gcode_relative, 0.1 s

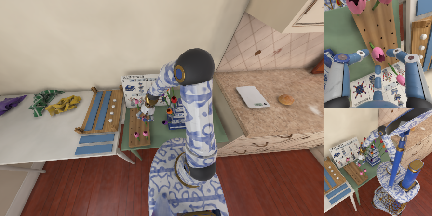R 400 238 199, -1 31 -95, 70 68 21, 46, tips 0 -32 146, 27 16 146, -26 15 147. Base. Camera 12 146 866, 57 -4 -82, -7 -100 0

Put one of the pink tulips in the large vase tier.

G91 G1 X-0.1 Y2.8 Z-6.7 A0.0 B0.0 C0.0 S41.3
M100 (thumb) 0.0 -4.2 1.0
M100 (index) 5.0 2.1 1.2
M100 (middle) -5.2 2.1 2.2
